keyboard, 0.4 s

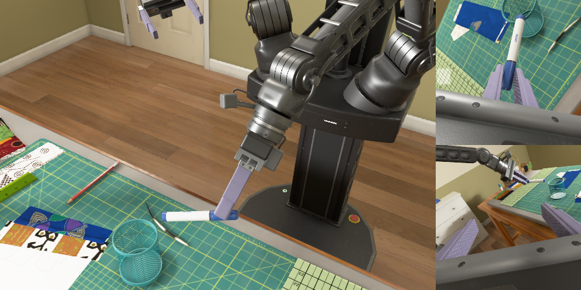R -101 397 987, 39 22 -89, -92 18 -36, 110. L 13 526 486, -44 79 -42, 16 53 83, 19. Camera 683, 0 62 78, 100 0 0

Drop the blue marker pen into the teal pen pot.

L> a53 r39 s7 k19 e22 l14 x18
